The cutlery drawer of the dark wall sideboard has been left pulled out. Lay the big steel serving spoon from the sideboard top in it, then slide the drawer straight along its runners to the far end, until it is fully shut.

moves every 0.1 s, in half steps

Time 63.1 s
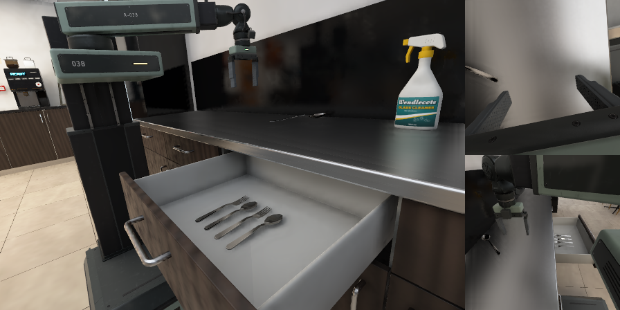C516 R515497499501600500420500440110e490430494

R500500500500500500460
R507500503500496500460
R521500507500492500460
R542500514500484500500
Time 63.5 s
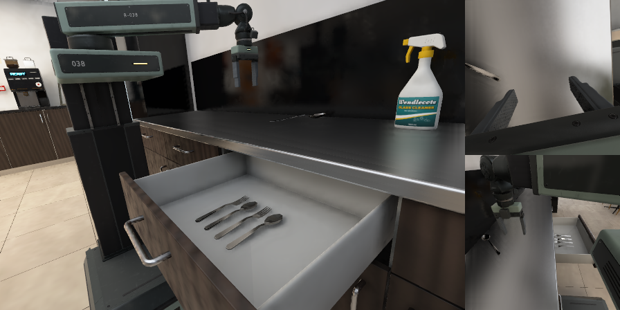C516 R518497500500600500423500437074e492430495

R559500519500478500466
R575500523500472500500
R586500528500468500500
R593500531501464498500
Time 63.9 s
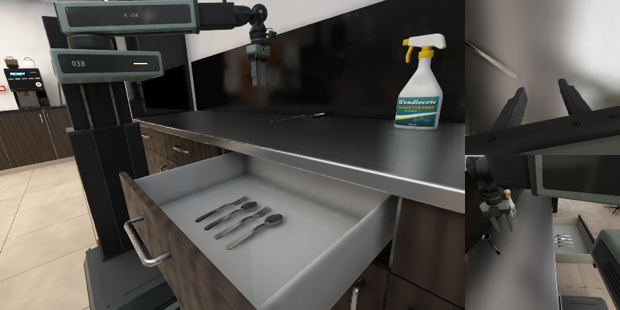C516 R534497506500600500438500422055e507430499

R596500530501464498500
R596500530501464498500
R596500530501464498500
R593500531501462498500
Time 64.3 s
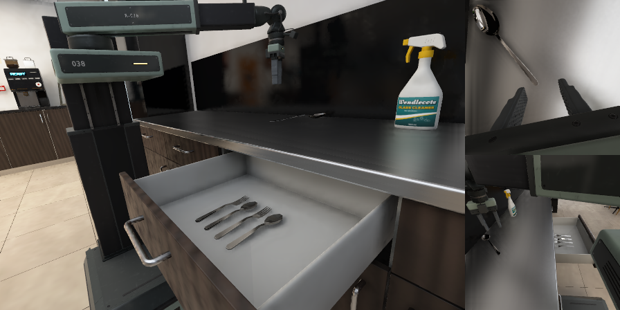C516 R554497512500600500461500408055e527430505

R593500531500462500500
R590500530500466500500
R580500526501470498500
R566500519501476498500
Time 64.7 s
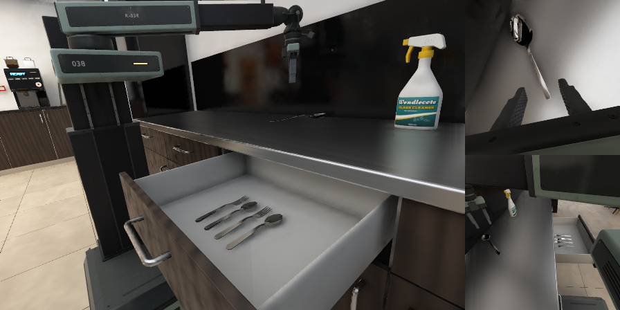C516 R572497518500600500484500401055e546430511

R552500516501480498500
R538500512501486498500
R525500508501490498500
R514500504
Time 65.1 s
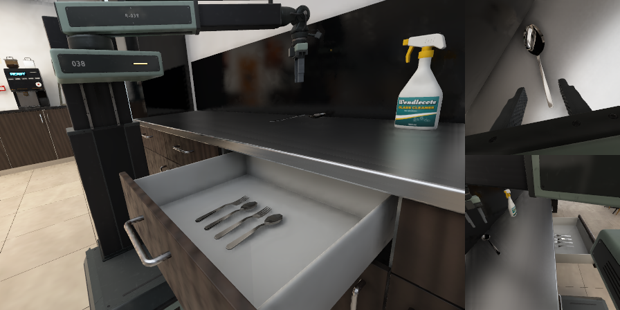C516 R579497521500600500494500400055e554430514

R506500502500498500500
hold
hold
hold
R501504498
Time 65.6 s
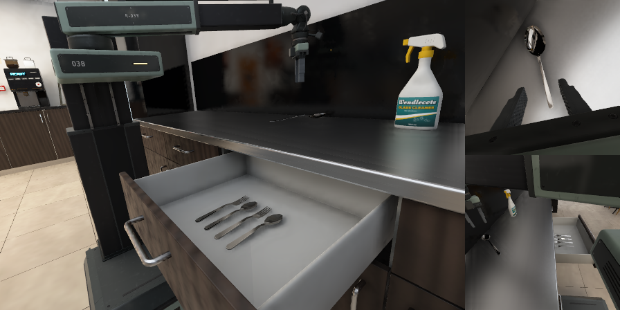C516 R580497521500600500494500400055e555430514

R501514498e501514498
R500528500e500528500
R500542500e500540500
R500554500e500546500
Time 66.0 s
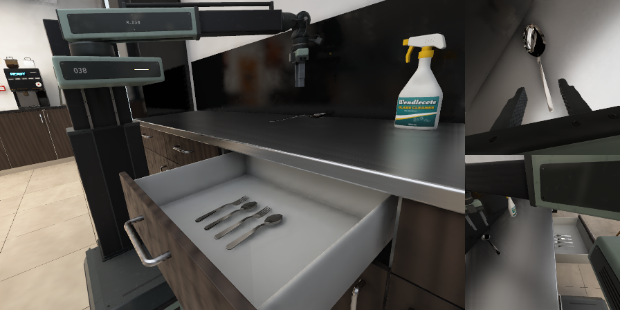C516 R580504521500600500494500400055e555435514

R500560500e500546500
R500560500e500546500
R500560500e500546500
R500558500e500546500
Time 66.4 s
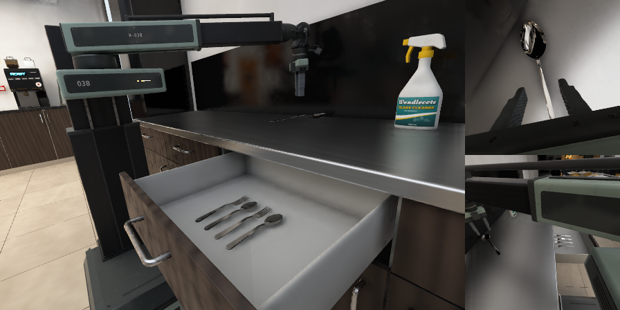C516 R580514521500600500494500400055e555445514

R500558500e500546500
R500558500e500546500
R500558500e500546500
R500558500e500546500
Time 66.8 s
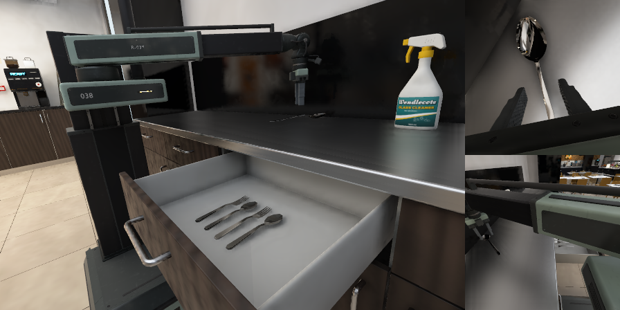C516 R580524521500600500494500400055e555455514

R500556500e500546500
R500548500e500546500
R500534500e500534500
hold
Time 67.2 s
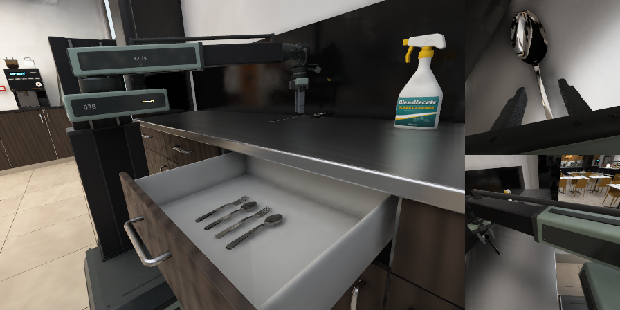C516 R580532521500600500494500400055e555465514

hold
hold
R500504500
R500518500e498518499
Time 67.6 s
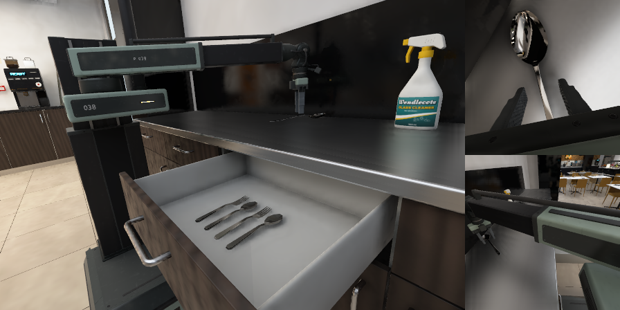C516 R580532521500600500494500400055e555465514

R500532500e498532499
R500536500e498536499
R500524500e498526499
hold
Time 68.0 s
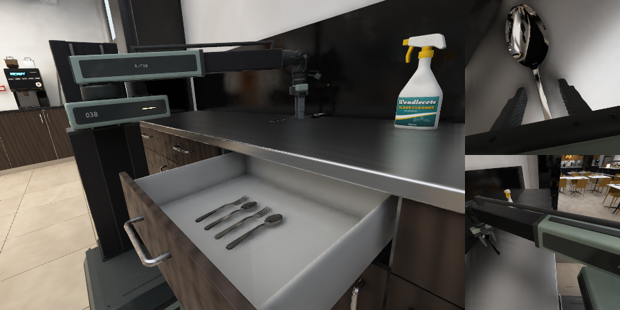C516 R580538521500600500494500400055e555471514

R500500500
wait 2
R499500502500500500475
R500500504500498500460
R500500504500498500460
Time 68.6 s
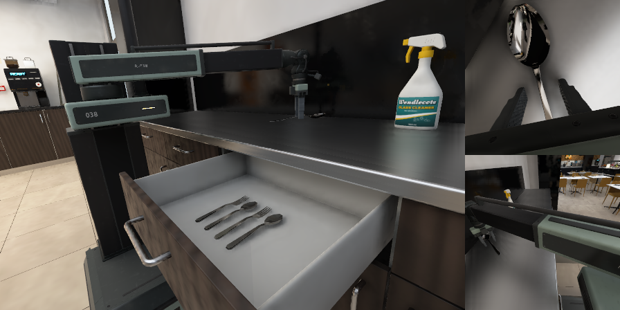C516 R580538521500600500495500400055e555471514

R499500502500500500460
R500500500500500500460
R500500500500500500485
hold
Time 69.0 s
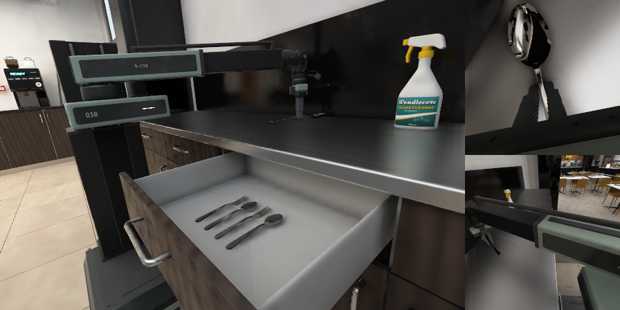C516 R580538521500600500495500400009e555471515

hold
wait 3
R500496500
R500482500e501482498
R500464500e499466497
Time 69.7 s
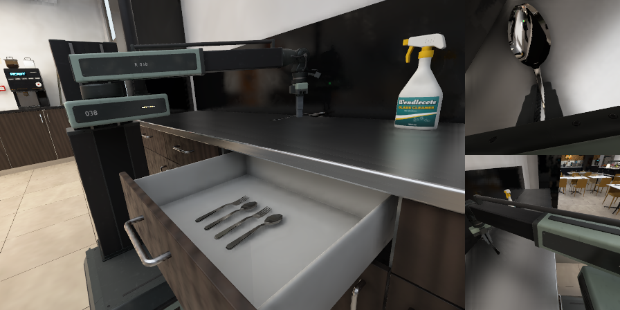C516 R580537521500600500495500400009e555470515

R501452498e499456497
R500452500e498454499
R500462500e498462499
R500478500e498478499
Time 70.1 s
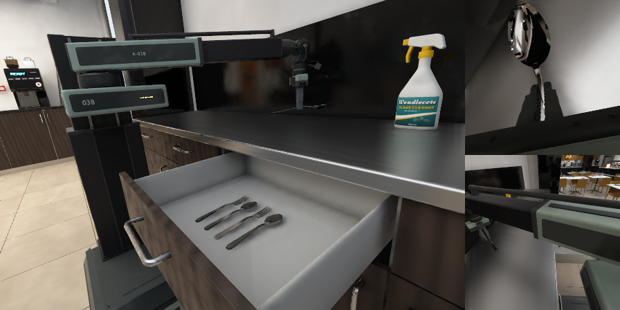C516 R580527521500600500495500400009e555461514

hold
hold
hold
hold
R494500484500498500500
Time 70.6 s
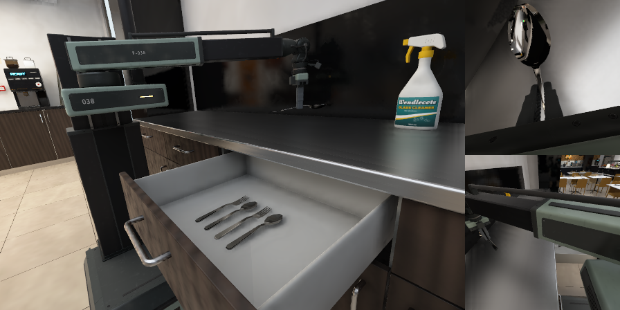C516 R580527521500600500495500400009e555460514

R488500467500496500500
R478498445501494498500
R472500429500492500500
R467500410500490500500
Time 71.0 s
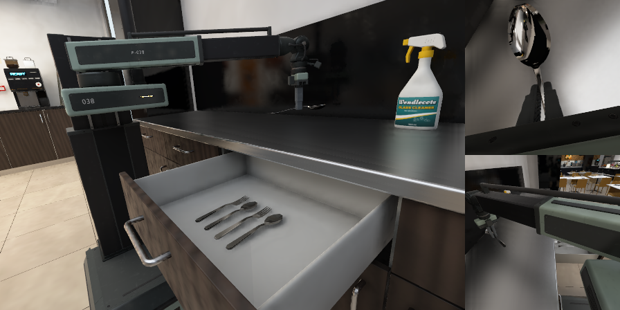C516 R575527508501600501500501400009e551460505

R464500397500488500500
R461498392498488499500
R461498394497488501500
R461500394499488502500
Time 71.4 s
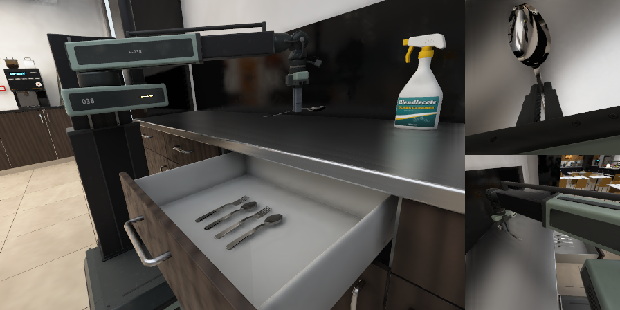C516 R567527486501600501509501400009e543460486

R461500392499488502500
R461500394498488499500
R461498394498488499500
R461498392500488500500
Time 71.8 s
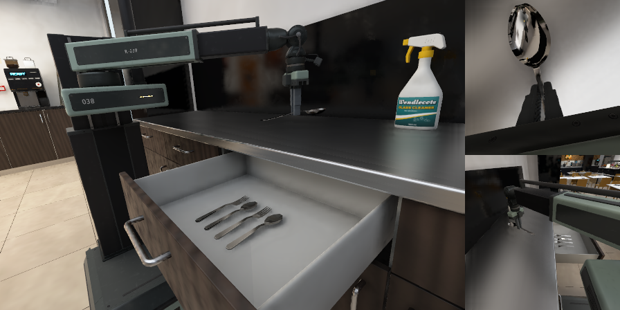C516 R559527464501600501518501402009e534460466

R461500392499488502500
R461500394497488501500
R461500394498488499500
R461500392498488499500
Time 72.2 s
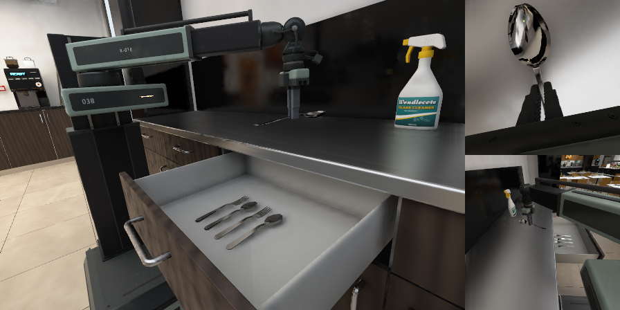C516 R551527441501600501526500404009e527460447

R462500395500488500500
R462500395499488502500
R461500394497486501500
R461500392498486499500
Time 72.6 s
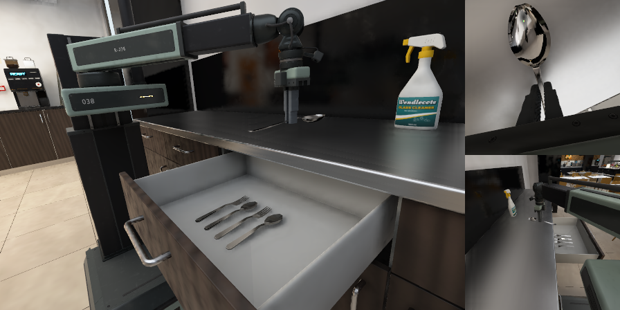C516 R543527419500600500536500407009e520460428

R461500394498488499500
R461498394500488500500
R461498392500488500500
R461500392498488499500
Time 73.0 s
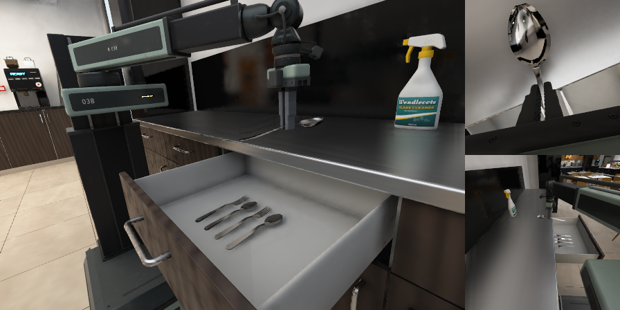C516 R535527396501600501544501410009e513460408

R461500392497488501500
R461500394497488501500
R461498394498488499500
R461498394498488499500
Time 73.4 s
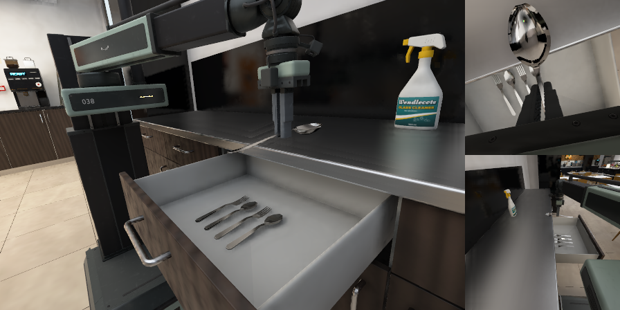C516 R527527373501600500552500414009e506460389

R462500395500488500500
R465500404499490502500
R468500417497492501500
R475498433498492499500
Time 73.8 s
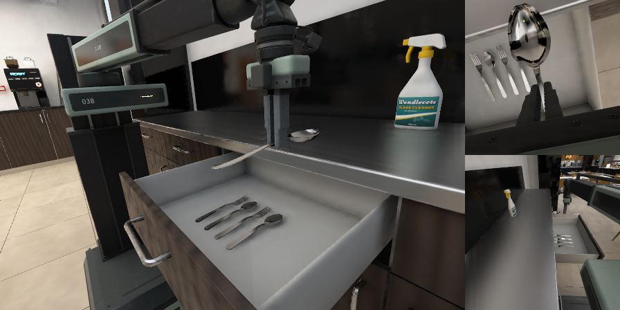C516 R521527354500600500558500418009e501460371

R482500446500494500500
R487500464500496500500
R491500476
R496500489498498499500
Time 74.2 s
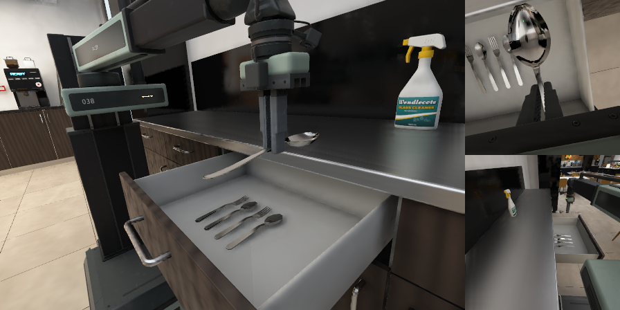C516 R518527347501600500560500420009e498460363

R499500497
hold
R500500500
hold
R500506500e501506498
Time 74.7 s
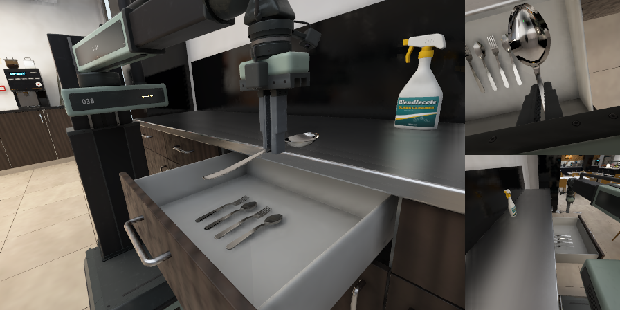C516 R518527347501600499560499420009e498460363

R500514500e501516498
R500526500e501526498
R500534500e501536498
R499544502e500540500
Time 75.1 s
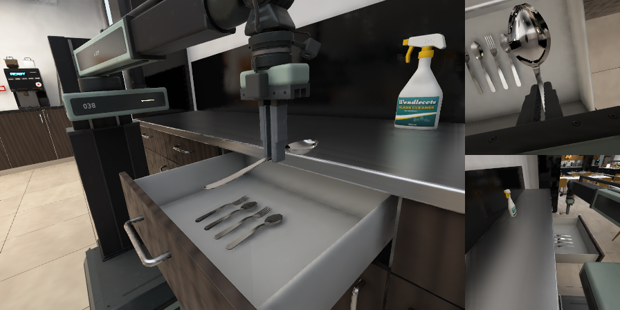C516 R518532347501600499560499420009e498465363

R500552500e501544498
R500560500e501546498
R500560500e501546498
R500558500e501546498
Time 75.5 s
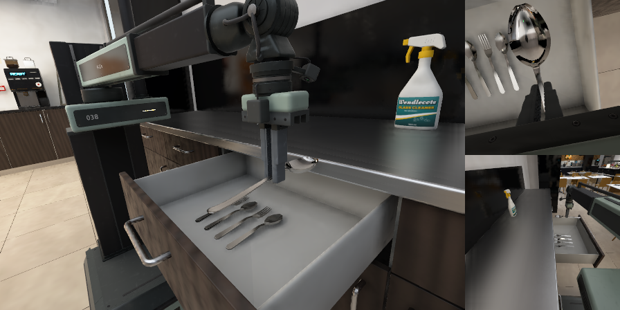C516 R518542347501600500560499420009e498475363

R500558500e501546498
R500558500e501546498
R500558500e500546500
R500558500e501546498
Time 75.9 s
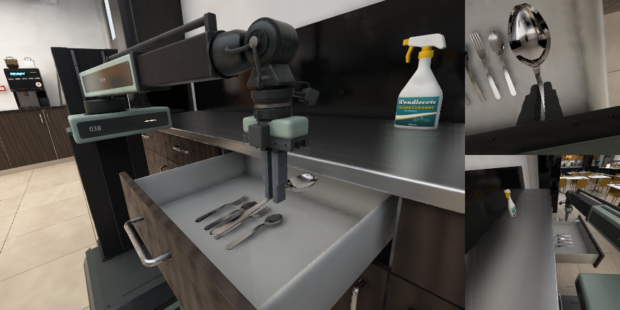C516 R518552347501600500560499420009e498485363

R500556500e500546500
R499560502e500546500
R499558502e500546500
R500560500e501546498
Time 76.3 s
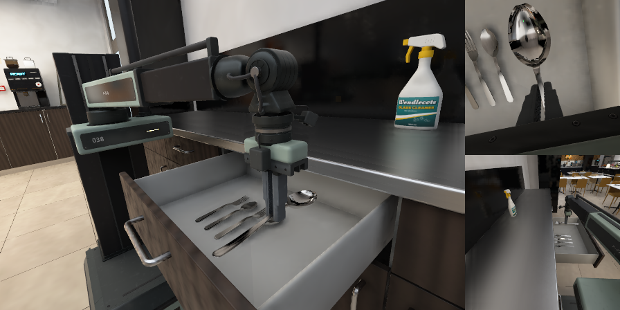C516 R518562347501600499560499420009e498494363

R500558500e501546498
R500556500e501546498
R500558500e501546498
R500556500e501546498
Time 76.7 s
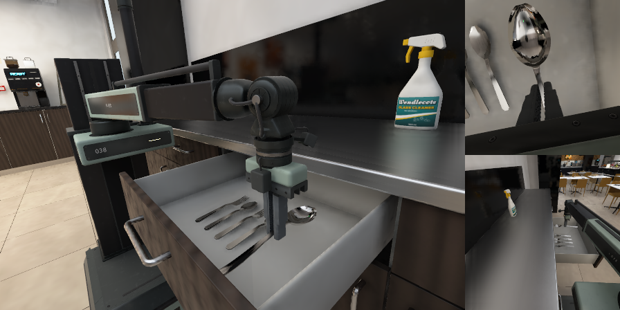C516 R518572347501600500560499420009e498505363

R500558500e501546498
R500554500e501546498
R500548500e501546498
R500536500e501536498
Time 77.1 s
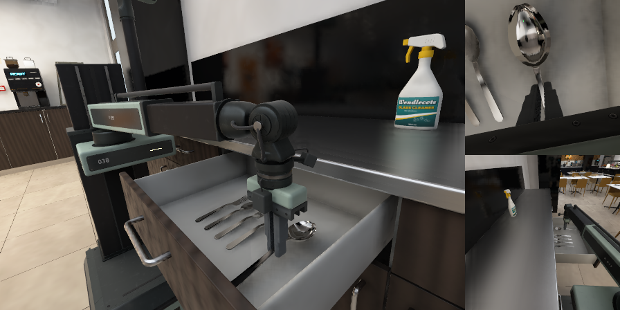C516 R518582347501600500560499420009e498515363

R500520500e501520498
hold
hold
R500498500500500500524
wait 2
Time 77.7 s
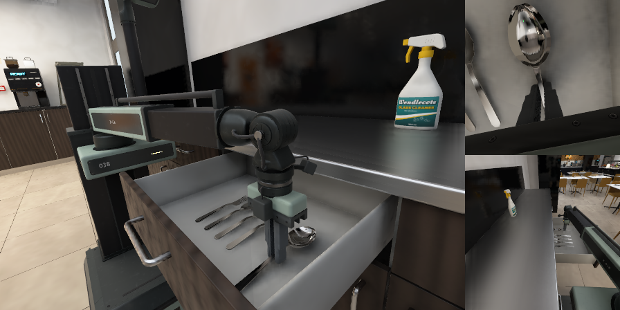C516 R518584347500600499560499420009e498517363

hold
hold
hold
hold
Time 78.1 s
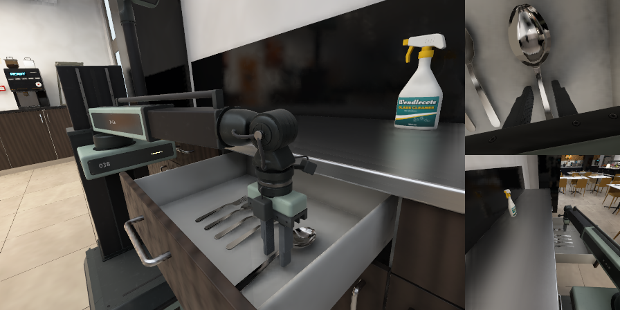C516 R518584347500600499560499420033e498517363

hold
hold
hold
R500490500e500490500
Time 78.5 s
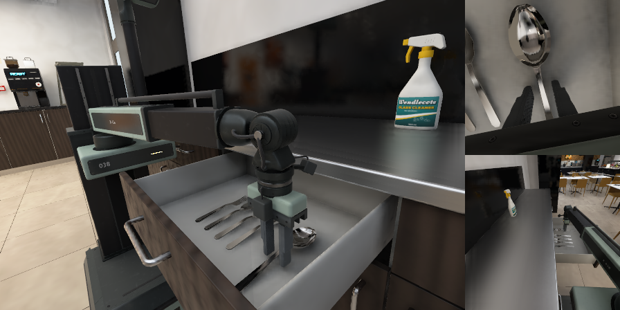C516 R518584347501600500560499420033e498517363

R500474500e500474500
R500460500e500460500
R499454502e500456500
R500460500e500460500
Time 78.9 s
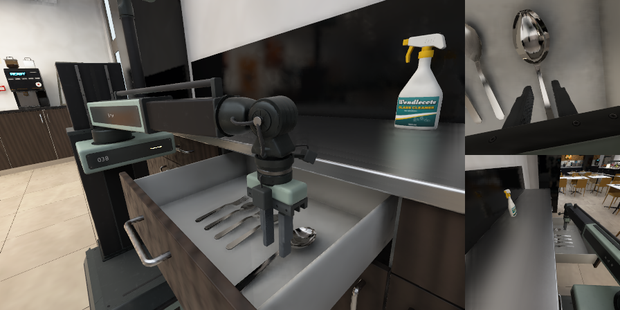C516 R518577347501600500560499420033e498510363

R500476500e501476498
hold
hold
hold
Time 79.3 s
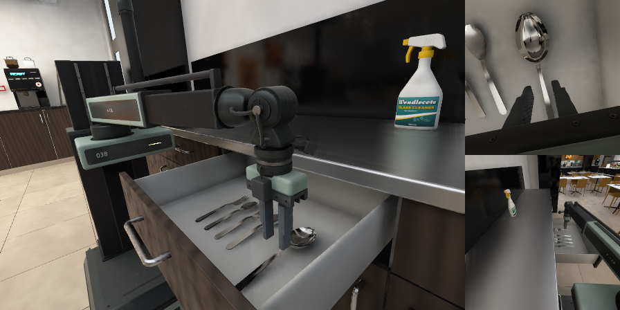C516 R518574347501600500560499420033e498507363

R496500500504500495500
R489498500507502490500
R478496499511502485500
R470494498515502480500
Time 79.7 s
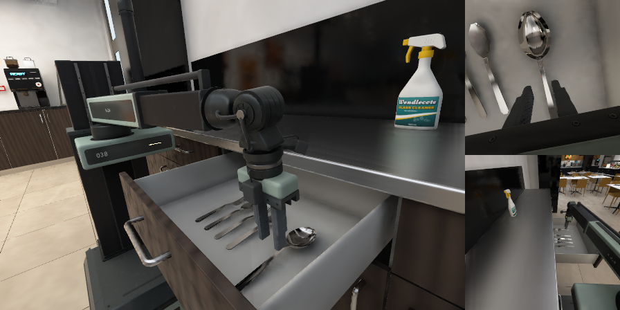C516 R515574347508599505560499420033e492507361

R465488496520502474500
R463482495522502470500
R460476496522502468500
R459470495522502468500
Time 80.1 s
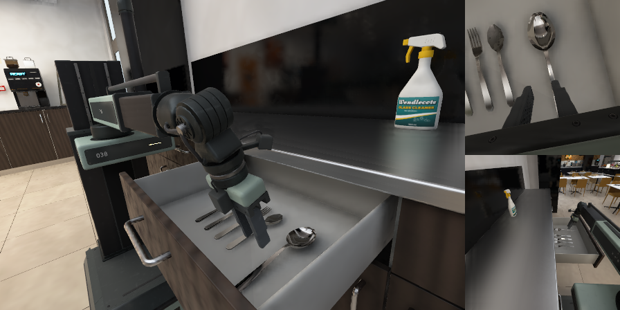C516 R507570346529594520558499419033e474507353

R455464494523500471500
R453460493523500471500
R452454490523500471500
R450448489524500469500
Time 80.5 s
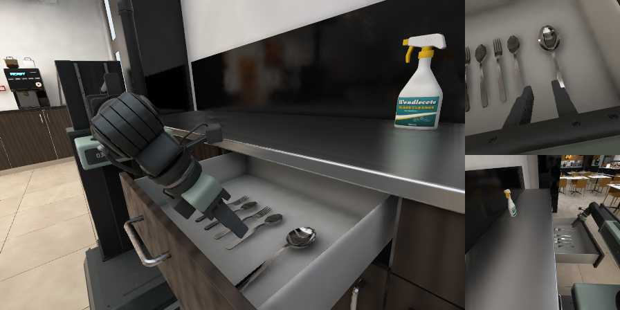C516 R497561344548581534558500419033e454507344

R447444486522500468500
R445438481520504467500
R443436471517508466500
R440438463512510466500
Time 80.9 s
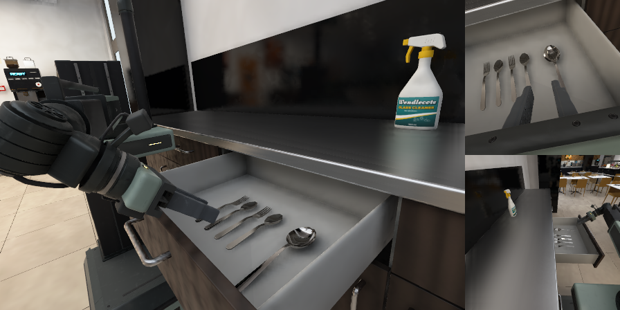C516 R485549339566562541555497416033e433507335

R431444457506512470500
R422456454502514475500
R411484453496512489500
R408516461489508504500
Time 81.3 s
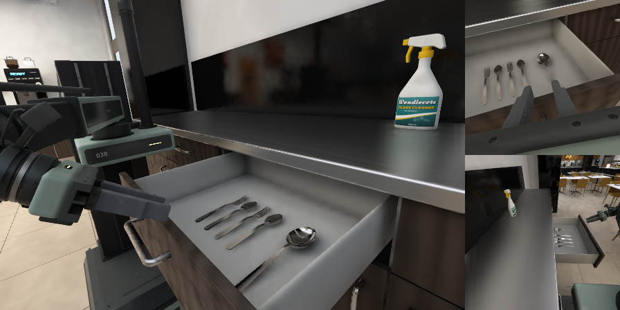C516 R468543329577553535547490412033e412507331

R412544473485502520500
R418562484483498530500
R431568494483496534500
R442566503482494536500
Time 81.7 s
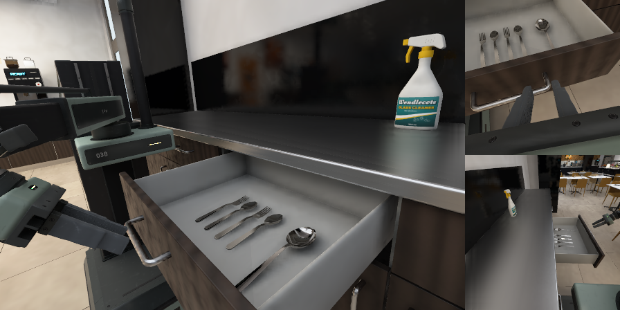C516 R452554327565570529549489414033e403507331

R451562514484492537500
R458558521486492538500
R466552529488492538500
R473546532488492538500
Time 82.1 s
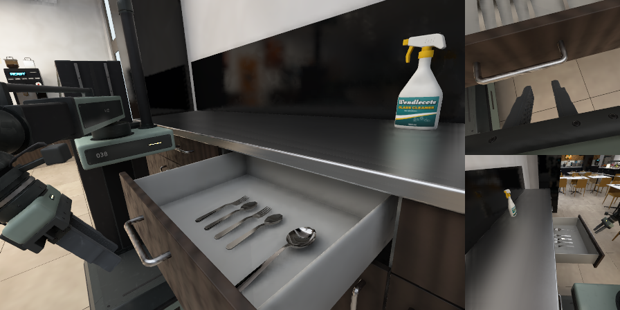C516 R445564330547585524556493417033e407507338

R484538537489492535500
R498528540490494528500
R513514536495496517500
R525504528
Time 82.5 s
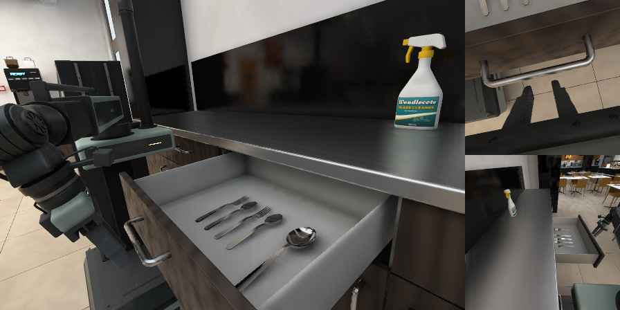C516 R445570339528594520560499420033e416507349

R532500522
R533500525
R539500530
R550498537
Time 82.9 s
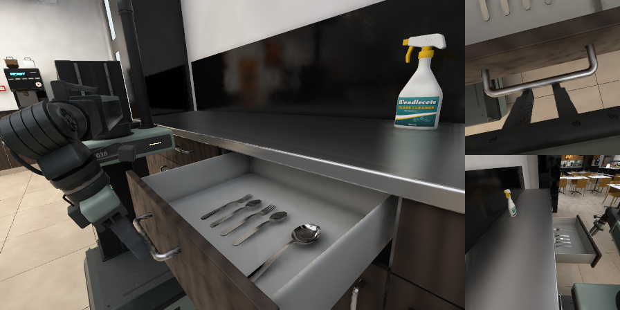C516 R452570344527594520560500420033e423507353

R561498546
R571498552
R582498561
R591498567
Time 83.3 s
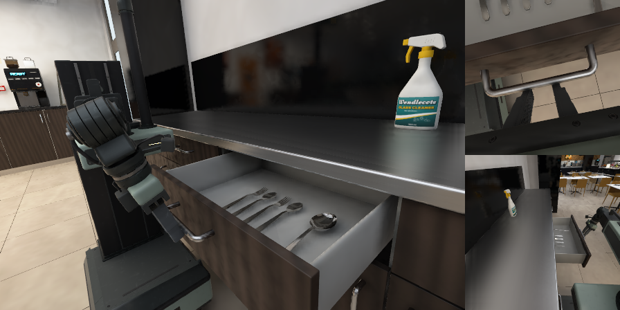C516 R465570354527594520560500420033e434507363

R595498569
R596498570
R596498571
R596498571
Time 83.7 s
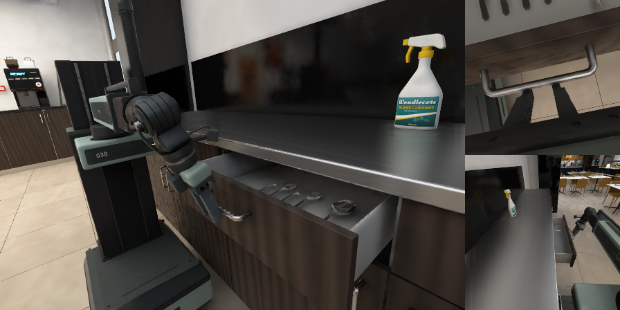C516 R487570371527594520560499420033e450507375

R595498569
R595498569
R586498563
R574498556
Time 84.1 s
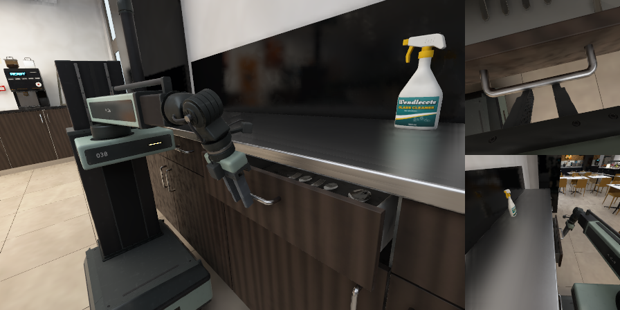C516 R505570384527594520560500420033e466507387

R560498543
R551498537
R541498531
R533498525
